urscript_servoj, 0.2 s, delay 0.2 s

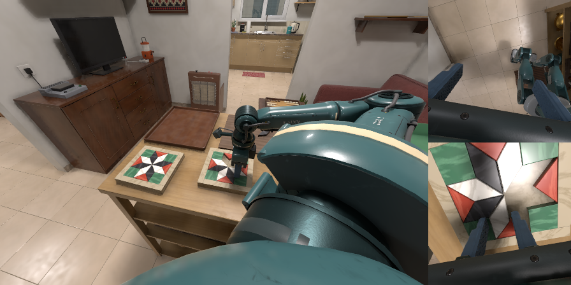R joints 93 106 -107 135 -100 80 4, 251 -398 36, 1 1 -100, 45 -89 -1, 37. L joints 23 121 11 108 132 -112 22, 262 402 379, 0 0 -100, 0 -100 0, 110. Torso joints 370. Base. Head -50 40. Camera 84 -65 468, 49 -59 -64, -77 -64 0
servoj([1.6217, 1.8441, -1.8634, 2.3579, -1.7485, 1.3990, 0.0639]) # right
rq_move(169) # right
servoj([0.4090, 2.1157, 0.1919, 1.8781, 2.2987, -1.9505, 0.3900]) # left
rq_move(0) # left
set_torso([0.370])
set_base([0.000, 0.000, 0.0000])
set_head([-0.8741, 0.6995])

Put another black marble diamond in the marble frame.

servoj([1.6373, 1.8681, -1.8147, 2.3492, -1.7049, 1.4459, 0.0162]) # right
rq_move(155) # right
set_base([0.000, 0.000, -0.0001])
